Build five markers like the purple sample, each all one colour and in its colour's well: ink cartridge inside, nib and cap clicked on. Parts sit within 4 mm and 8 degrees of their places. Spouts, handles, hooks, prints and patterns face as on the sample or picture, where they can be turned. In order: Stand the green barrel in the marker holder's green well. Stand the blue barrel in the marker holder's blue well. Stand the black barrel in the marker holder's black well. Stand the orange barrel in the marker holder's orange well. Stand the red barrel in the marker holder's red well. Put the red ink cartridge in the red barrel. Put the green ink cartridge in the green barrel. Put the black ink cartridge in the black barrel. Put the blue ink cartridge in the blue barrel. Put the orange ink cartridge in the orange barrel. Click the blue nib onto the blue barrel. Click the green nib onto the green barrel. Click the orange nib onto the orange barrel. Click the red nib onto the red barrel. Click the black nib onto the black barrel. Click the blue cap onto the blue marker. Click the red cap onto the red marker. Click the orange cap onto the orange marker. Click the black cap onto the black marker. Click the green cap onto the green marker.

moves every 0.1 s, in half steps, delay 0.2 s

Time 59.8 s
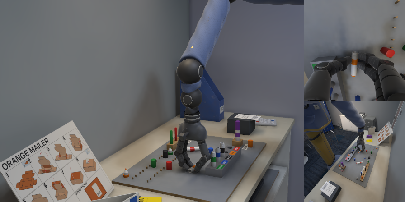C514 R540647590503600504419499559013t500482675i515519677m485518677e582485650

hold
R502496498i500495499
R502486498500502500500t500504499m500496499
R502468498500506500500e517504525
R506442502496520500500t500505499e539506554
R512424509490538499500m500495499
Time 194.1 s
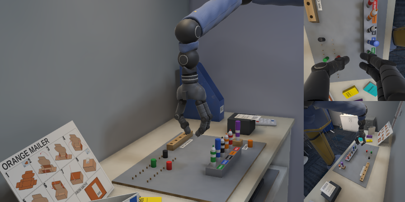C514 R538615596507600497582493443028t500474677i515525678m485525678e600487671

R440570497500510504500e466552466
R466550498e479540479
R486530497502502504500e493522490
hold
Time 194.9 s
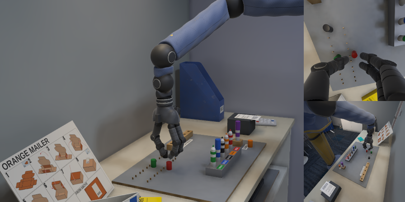C514 R517635596505600497575494434028t500473677i515525678m485525678e589499660

R502514500
R504524502
R504530502
R504530500t500501499
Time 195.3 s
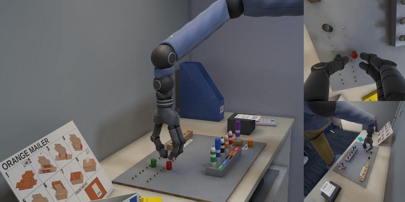C514 R517637596504600496575494434028t500473677i515525678m485525678e589501660

R502524498t500505498i500498499m500497499
R502516496t500505500i500496500m500495500
R502510496
Rt500503501i500497501m500496501
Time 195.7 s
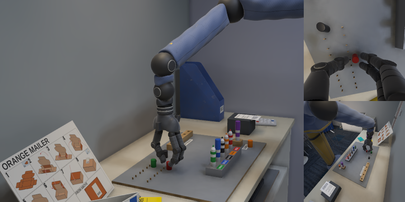C514 R517643597504600496575494434026t500475676i515524677m485524678e588504659

Rt500504500i500496500m500496500
R502498498t500505500i500496500m500495500
Rt500505500i500496500m500495500
Rt500504500i500496500m500495500
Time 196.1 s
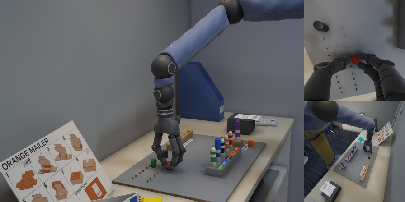C514 R518645597504600496575494434017t500480676i515520678m485519678e588505659

Rt500499500i500496500m500501500
Rt500503499i500499500m500497499
Rt500511496i500494498m500492497
Rt500515494i500491497m500488496
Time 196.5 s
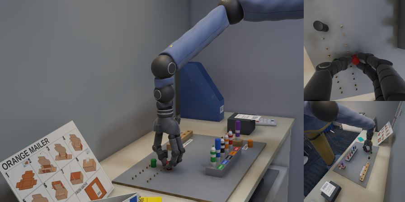C514 R518645597504600496575495434011t500482677i515516678m485517679e588505659

R502492498i500491496
R502480498i500490496m500489496
R506460500t500513495m500489496
R518436505500498500500e515464519
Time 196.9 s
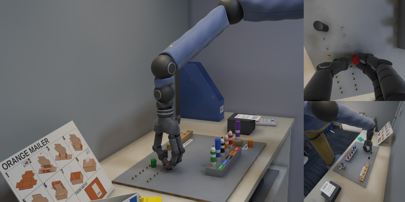C514 R518644597504600496575495434007t500485676i515516678m485515678e588504659

R535420516500496500500e530450536
R560414531500494500500t500514494i500489496m500488496e549450551
R582414540500490498500t500515493i500488495m500487495e569452568
R596412549500488498500t500517492i500486494m500485494e580452570
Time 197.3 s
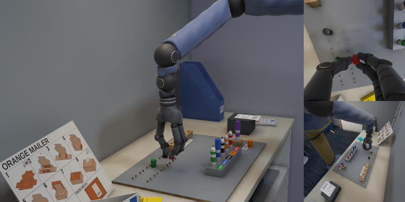C514 R521633599504600497575495435007t500485676i515516678m485515678e593497664

R599412551500488498500t500518492e588454571
R603418551500488496500e595462569
R601428551500488496500e595472563
R601452551500488496500e597482559
